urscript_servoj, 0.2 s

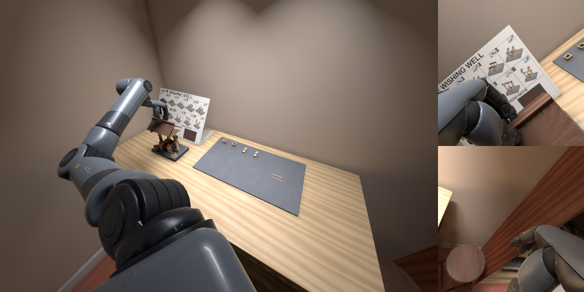R joints 38 75 -10 126 69 -93 48, 540 -275 1139, 0 0 -100, 100 0 0, 96, tips 17 -13 122, 29 106 123, 6 107 125, -18 107 121. L joints -46 62 68 80 81 -73 -18, 181 821 1013, 0 0 -100, -86 -51 0, 6, tips 17 -35 123, 24 -57 124, 6 -57 124, -14 -42 56. Torso joints 634. Base. Head 60 39. Camera 93 74 1400, 39 67 -63, 87 -50 0
servoj([0.6659, 1.3055, -0.1773, 2.2018, 1.2032, -1.6242, 0.8339]) # right
rq_move(0) # right
set_thumb([0.017, -0.013, 0.122]) # right
set_index([0.029, 0.106, 0.123]) # right
set_middle([0.006, 0.107, 0.125]) # right
set_ring([-0.018, 0.107, 0.121]) # right
servoj([-0.8021, 1.0840, 1.1905, 1.3908, 1.4148, -1.2761, -0.3057]) # left
rq_move(240) # left
set_thumb([0.017, -0.035, 0.123]) # left
set_index([0.024, -0.057, 0.124]) # left
set_middle([0.006, -0.057, 0.124]) # left
set_ring([-0.014, -0.042, 0.056]) # left
set_torso([0.634])
set_base([0.000, 0.000, 0.0000])
set_head([1.0455, 0.6823])

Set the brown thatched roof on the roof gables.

servoj([0.6646, 1.3061, -0.1757, 2.2027, 1.2038, -1.6242, 0.8340]) # right
servoj([-0.7978, 1.0313, 1.2049, 1.4404, 1.4083, -1.2349, -0.3459]) # left
rq_move(255) # left
set_thumb([0.021, -0.064, 0.110]) # left
set_index([0.023, -0.042, 0.118]) # left
set_middle([0.006, -0.041, 0.115]) # left
set_ring([-0.013, -0.042, 0.057]) # left
